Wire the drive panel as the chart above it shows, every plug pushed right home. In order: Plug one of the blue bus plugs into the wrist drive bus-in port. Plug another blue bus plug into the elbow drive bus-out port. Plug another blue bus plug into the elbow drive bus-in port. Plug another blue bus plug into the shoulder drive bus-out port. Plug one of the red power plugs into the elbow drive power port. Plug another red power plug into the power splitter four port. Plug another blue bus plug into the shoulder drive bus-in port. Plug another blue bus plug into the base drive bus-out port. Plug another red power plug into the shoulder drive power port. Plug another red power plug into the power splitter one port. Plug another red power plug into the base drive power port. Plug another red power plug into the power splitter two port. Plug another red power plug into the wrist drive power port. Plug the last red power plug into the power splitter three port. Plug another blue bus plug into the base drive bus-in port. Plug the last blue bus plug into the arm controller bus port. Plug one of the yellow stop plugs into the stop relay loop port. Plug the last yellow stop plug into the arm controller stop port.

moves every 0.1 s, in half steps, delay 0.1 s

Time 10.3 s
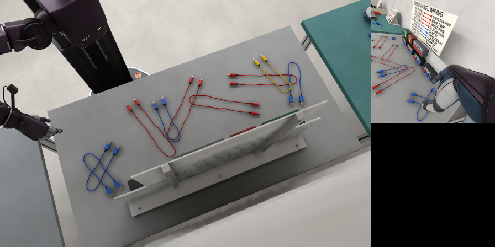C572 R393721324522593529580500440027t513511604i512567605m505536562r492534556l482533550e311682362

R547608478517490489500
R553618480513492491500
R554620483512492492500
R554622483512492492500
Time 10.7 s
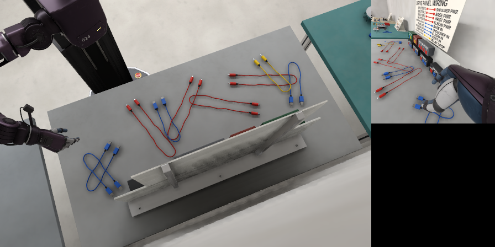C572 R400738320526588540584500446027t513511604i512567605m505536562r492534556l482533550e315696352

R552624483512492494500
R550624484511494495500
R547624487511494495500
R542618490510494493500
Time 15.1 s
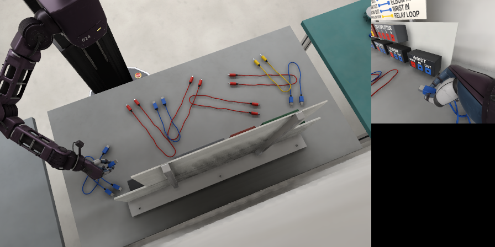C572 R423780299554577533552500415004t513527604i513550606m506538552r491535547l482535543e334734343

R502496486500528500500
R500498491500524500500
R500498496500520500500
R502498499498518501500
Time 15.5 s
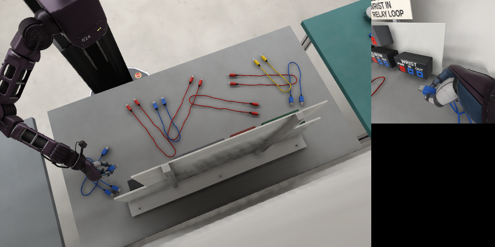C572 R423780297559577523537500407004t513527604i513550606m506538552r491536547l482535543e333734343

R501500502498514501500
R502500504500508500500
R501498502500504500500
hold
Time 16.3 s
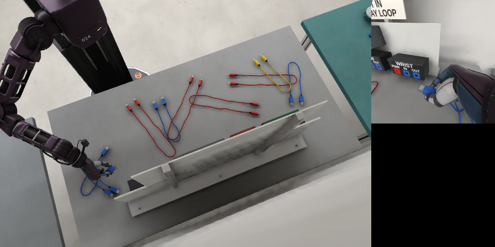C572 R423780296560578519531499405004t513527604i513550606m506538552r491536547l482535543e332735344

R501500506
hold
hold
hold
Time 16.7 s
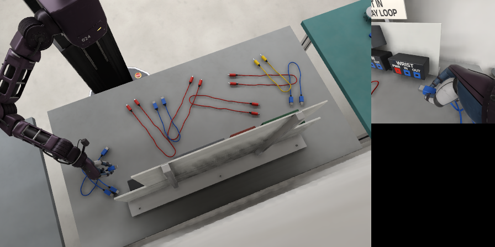C572 R423780297560578519531499405004t513527604i513550606m506538552r491536547l482535543e332735344

hold
hold
B501504497
B503510493
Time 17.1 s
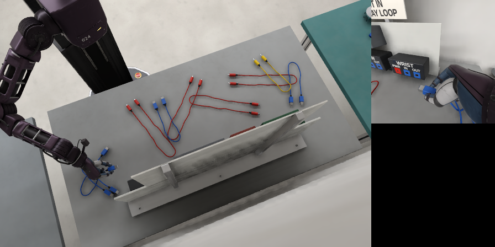C572 R423780297560578519530500405004t513527604i513550606m506538552r491536547l482535543e332735345

B505518488
B506525482
B508532477
B510538473
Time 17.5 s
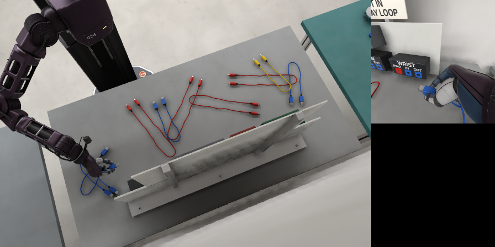C572 R425780299561578516526500404004t513527604i513550606m506538552r491536547l482535543e335735349

B513545468
B514550464
B515554461
B517559458
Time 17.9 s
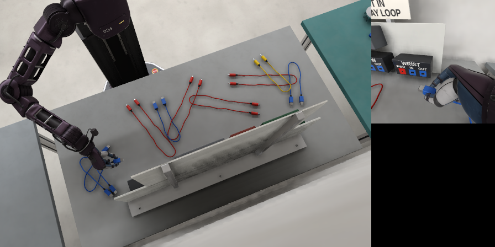C572 R430780306562578509515499401004t513527604i513550606m506538552r491536547l482535543e347735367

B518563456
B519566453
B520566452
B521568451
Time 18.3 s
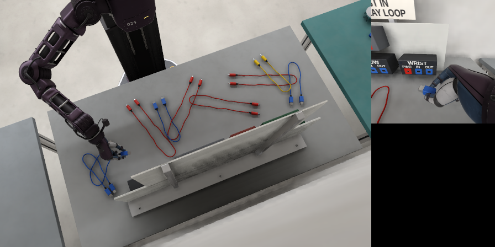C572 R437780314563578500501499400004t513527604i513550606m506538552r491536547l482535543e364735386

B520570450
B520569451
B520568451
B519565453
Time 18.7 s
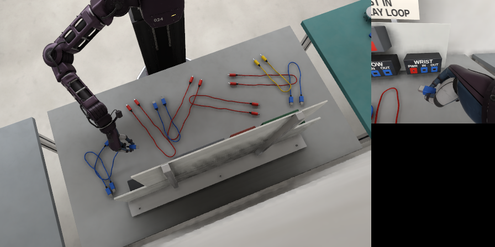C572 R446780321562578491486499401004t513527604i513550606m506538552r491536547l482535543e384735403

B518563454
B517560457
B516557460
B515552464
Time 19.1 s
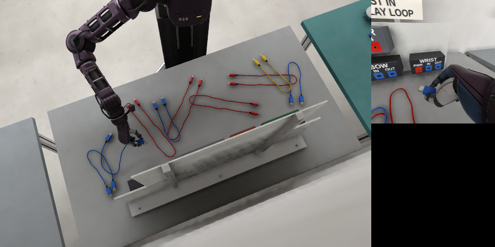C572 R454780325561578483473499404004t513527604i513550606m506538552r491536547l482535543e404735415

B513546467
Rt502512497i502487495 B511541470
B509534475
B508527481
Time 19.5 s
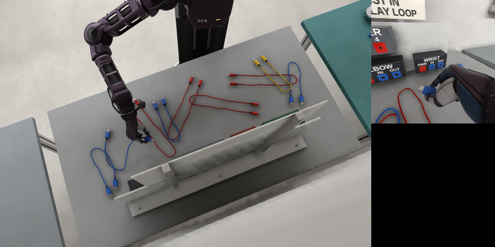C572 R460780328559578477465499406004t513527605i513550605m506538552r491536547l482535543e418735422

B506521486
B503514490
hold
hold
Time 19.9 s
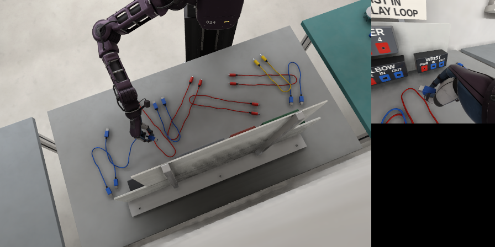C572 R463780329558578476462499408005t514526605i513550605m506538552r491536547l482535543e424735424

hold
hold
hold
hold
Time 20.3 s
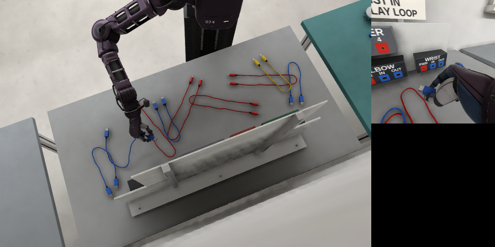C572 R462780329558578476462500407005t514526605i513550605m506538552r491536547l482535543e423735424

hold
hold
hold
hold
hold
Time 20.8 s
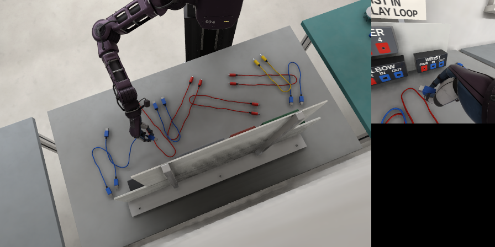C572 R462780329558578476462499407005t514526605i513550605m506538552r491536547l482535543e424735424

hold
hold
hold
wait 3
R503498501500508500500
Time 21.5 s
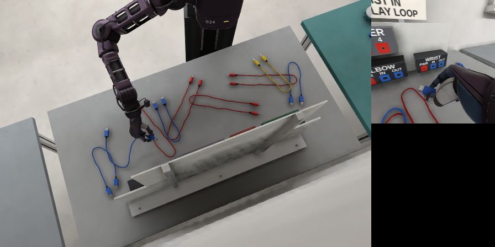C572 R462780329558578476462499407005t514526605i513550605m506538552r491536547l482535543e424735424

R502500499500520500500t502513496i502489496
R495500489500536500500
R486502473500552500500
R473506447500568500500t502514496i502488496
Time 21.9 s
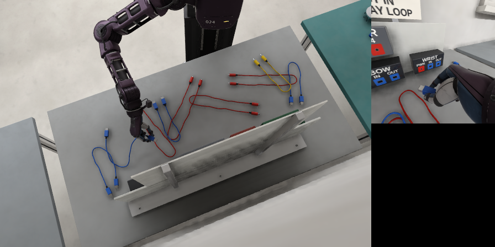C572 R461780327553578467447500415005t514526605i513550605m506538552r491536547l482535543e426741424

R465514423498580501500t501516495i502486495
R470526405498578501500t502518494i503484494
R484536403499568503500t502520493i504481492e608556404
R502538420501544502500t502521491i504479490e591528418
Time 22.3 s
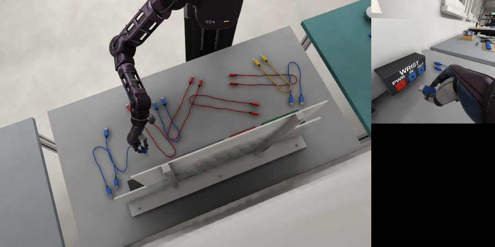C572 R454784311531577445413500451004t515527605i514550606m506538552r491536547l482535543e444756410

R512532444501522502500t502523490i504476488
R510520470i505477489
hold
Rt501520493i504480492
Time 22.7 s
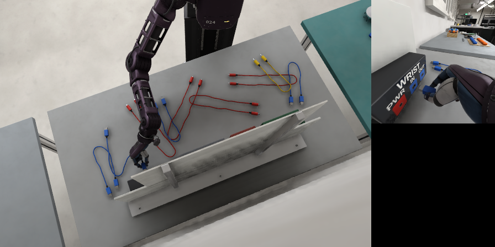C572 R455790301523578441407500464003t515527604i513550605m506538552r491536547l482535543e452757402

R503498501498500501500t500513496i502487495
Rt500510497i502489496
hold
hold
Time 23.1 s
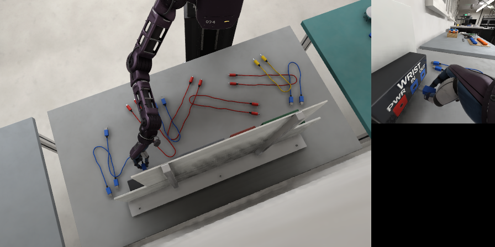C572 R455790301522577441407499464004t514527605i513550605m506538552r491536547l482535543e453757402

R504498495501498502500
R506496490503496505500
R508496489
R505498493
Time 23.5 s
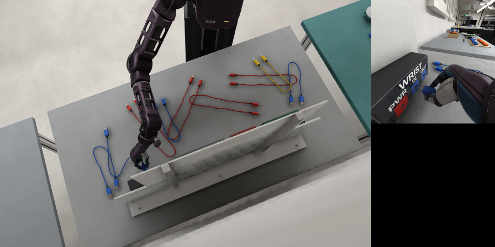C572 R455789299522578442407498462004t514527605i513550605m506538552r491536547l482535543e454757400

R504500495
R504498495
R504498495
R504498494500502500500
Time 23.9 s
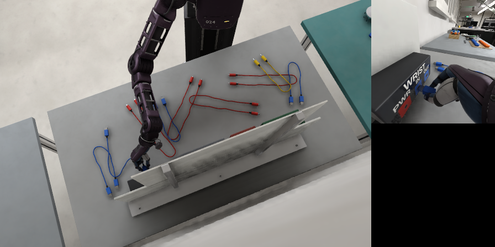C572 R456789298522579442407498462004t514527605i513550605m506538552r491536547l482535543e455756399

R506498495500506500500
R509498495500510500500
R507498496t501513496i502488496
R505498497498504501500t502515495i503486494
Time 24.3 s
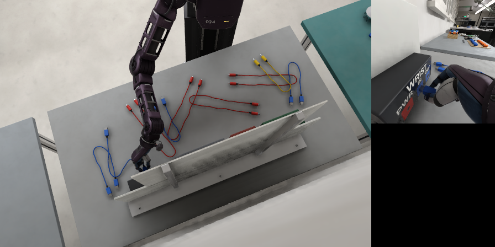C572 R456789297519579441406498466004t513527605i513550605m506538552r491536547l482535543e457756397

Rt502517494i503483493
Rt503519493i503481492
R504498498500500500500t503521492i503479491
R504498498500502500500t505530486i506471484
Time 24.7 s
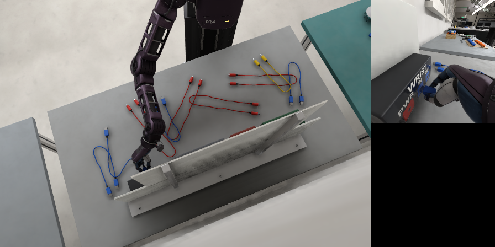C572 R456789297518579441405497467004t513527604i515550605m506538552r491536547l482535543e457757397

R504498495500508500500t504531485i504469482
R506498495501514497500t505532484i505469482
R509498491501518493500
R511500486502520490500
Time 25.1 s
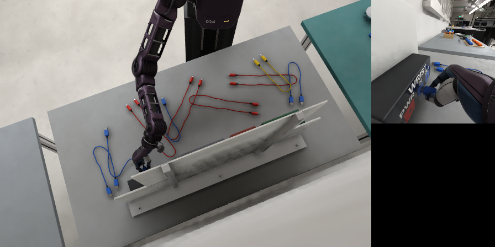C572 R457789296516579440404499473003t512528604i513550605m506538552r491536547l482535543e460757395

R510500484503520489500
R511498483503518487500
R512500480503516487500t510531484
R514500479503514489500
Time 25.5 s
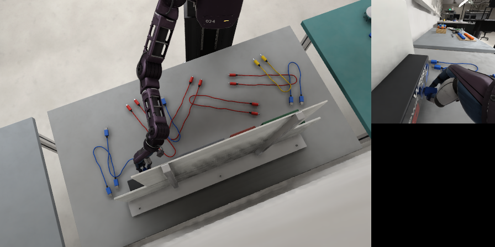C572 R457789295514579440401506485002t508529604i513550605m506538552r491536547l482535543e464755392

R515502477501510493500
R514500479t514530485
R513502482499500498500t509530485
R509502487499494503500
